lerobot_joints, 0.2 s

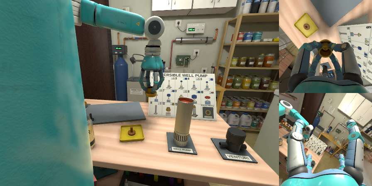R joints 75 13 -2 122 64 -84 125, 370 15 598, 31 95 -7, 91 -32 -25, 126, tips 0 -73 123, 72 0 123, 0 72 123, -72 0 123. L joints 60 93 -66 110 -85 78 108, 396 453 172, 0 2 -100, 25 97 2, 29, tips 0 20 123, 21 0 123, 0 -22 123, -21 0 122. Torso joints 432. Base. Head 60 19. Camera 124 81 309, 48 82 -33, 86 -51 0
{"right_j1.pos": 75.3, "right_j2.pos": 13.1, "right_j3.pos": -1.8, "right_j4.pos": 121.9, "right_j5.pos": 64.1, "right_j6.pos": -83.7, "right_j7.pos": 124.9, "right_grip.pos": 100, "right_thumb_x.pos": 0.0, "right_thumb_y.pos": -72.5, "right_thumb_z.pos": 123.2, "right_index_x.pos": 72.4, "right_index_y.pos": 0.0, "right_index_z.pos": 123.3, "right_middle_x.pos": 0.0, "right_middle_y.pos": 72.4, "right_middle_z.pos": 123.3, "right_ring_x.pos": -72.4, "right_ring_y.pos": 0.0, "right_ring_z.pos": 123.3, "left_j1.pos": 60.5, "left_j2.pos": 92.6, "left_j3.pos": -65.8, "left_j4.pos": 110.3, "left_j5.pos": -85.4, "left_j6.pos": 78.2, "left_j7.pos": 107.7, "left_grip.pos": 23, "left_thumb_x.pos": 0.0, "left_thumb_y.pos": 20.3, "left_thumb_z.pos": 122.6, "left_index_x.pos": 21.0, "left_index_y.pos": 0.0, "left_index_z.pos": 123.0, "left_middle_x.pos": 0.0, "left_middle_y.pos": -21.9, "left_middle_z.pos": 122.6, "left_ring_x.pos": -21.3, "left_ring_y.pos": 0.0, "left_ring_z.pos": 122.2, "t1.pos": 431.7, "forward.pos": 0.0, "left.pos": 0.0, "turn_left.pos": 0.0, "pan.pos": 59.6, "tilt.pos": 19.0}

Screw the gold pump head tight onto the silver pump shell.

{"right_j1.pos": 75.3, "right_j2.pos": 13.2, "right_j3.pos": -1.8, "right_j4.pos": 121.9, "right_j5.pos": 64.2, "right_j6.pos": -83.8, "right_j7.pos": 124.9, "right_grip.pos": 100, "right_thumb_x.pos": 0.0, "right_thumb_y.pos": -72.5, "right_thumb_z.pos": 123.2, "right_index_x.pos": 72.3, "right_index_y.pos": 0.0, "right_index_z.pos": 123.3, "right_middle_x.pos": 0.0, "right_middle_y.pos": 72.3, "right_middle_z.pos": 123.3, "right_ring_x.pos": -72.3, "right_ring_y.pos": 0.0, "right_ring_z.pos": 123.3, "left_j1.pos": 65.7, "left_j2.pos": 86.8, "left_j3.pos": -64.0, "left_j4.pos": 111.4, "left_j5.pos": -84.9, "left_j6.pos": 84.5, "left_j7.pos": 124.7, "left_grip.pos": 11, "left_thumb_x.pos": 0.0, "left_thumb_y.pos": 1.1, "left_thumb_z.pos": 112.2, "left_index_x.pos": -7.8, "left_index_y.pos": 0.0, "left_index_z.pos": 105.2, "left_middle_x.pos": 0.0, "left_middle_y.pos": 6.9, "left_middle_z.pos": 105.7, "left_ring_x.pos": 4.0, "left_ring_y.pos": 0.0, "left_ring_z.pos": 107.4, "t1.pos": 431.7, "forward.pos": 0.0, "left.pos": 0.0, "turn_left.pos": 0.0, "pan.pos": 59.6, "tilt.pos": 19.0}
